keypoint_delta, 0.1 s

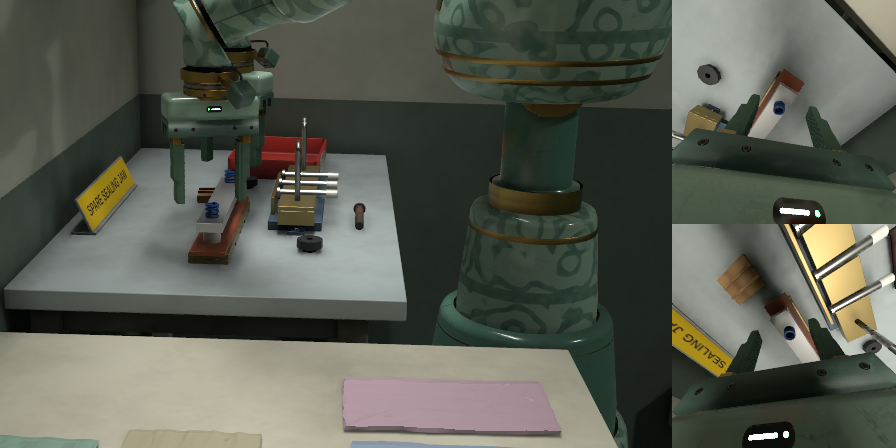R -142 314 1464, 0 100 1, 94 1 -35, 66. L -147 314 1248, 0 100 0, -95 0 -33, 66. Base. Camera 1202, 1 27 96, 100 -3 0

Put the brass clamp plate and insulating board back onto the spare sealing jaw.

R500500505495501471506501527 L500499496495501529505501470 B500500500
